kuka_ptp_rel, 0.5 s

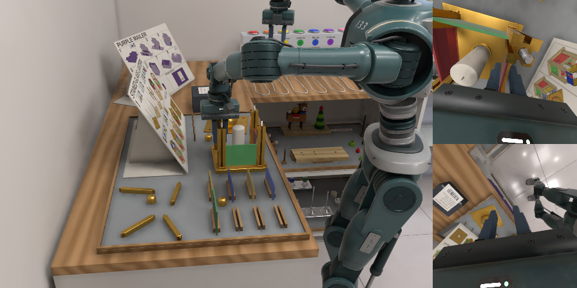R joints 122 71 -108 115 -75 97 -46, 382 -326 285, 0 0 -100, -100 1 0, 32. L joints 95 26 -114 89 -85 69 -9, 488 116 94, 0 0 -100, 94 34 0, 18. Torso joints 488. Base. Camera 206 1215 665, 23 -86 -46, -97 -25 -1

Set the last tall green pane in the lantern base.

R: PTP_REL {A1 0.01, A2 -0.08, A3 0.01, A4 0.01, A5 0.02, A6 0.00, A7 0.08}
L: PTP_REL {A1 7.56, A2 4.21, A3 4.09, A4 3.99, A5 5.21, A6 7.80, A7 -1.42}
